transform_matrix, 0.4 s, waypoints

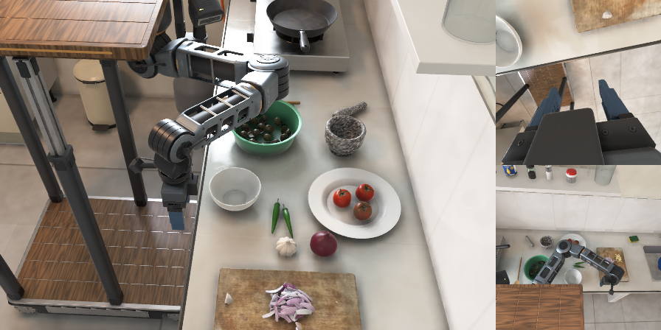R 461 -499 233, -1 1 -100, -1 -100 -1, 69. Camera 635 -1169 1091, -2 69 -72, 100 5 1
matrix: 1.000 -0.011 -0.007 0.461 -0.011 -1.000 0.007 -0.499 -0.007 -0.007 -1.000 0.233; gripper: 0.069

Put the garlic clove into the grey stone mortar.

matrix: 1.000 -0.020 -0.004 0.535 -0.020 -1.000 0.000 -0.574 -0.004 0.000 -1.000 0.169; gripper: 0.060
